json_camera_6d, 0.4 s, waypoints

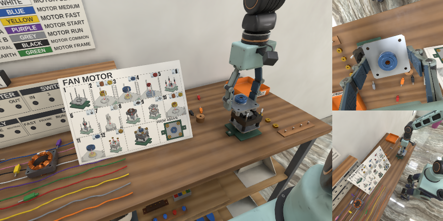R 240 -32 550, 6 81 59, -94 25 -24, 83. Base. Camera 489, -6 -81 -59
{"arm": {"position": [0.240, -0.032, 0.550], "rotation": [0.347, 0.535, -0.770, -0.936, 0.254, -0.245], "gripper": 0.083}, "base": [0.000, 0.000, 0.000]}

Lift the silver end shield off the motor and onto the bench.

{"arm": {"position": [0.192, 0.070, 0.567], "rotation": [0.348, 0.535, -0.770, -0.936, 0.250, -0.248], "gripper": 0.074}, "base": [0.000, 0.000, 0.000]}
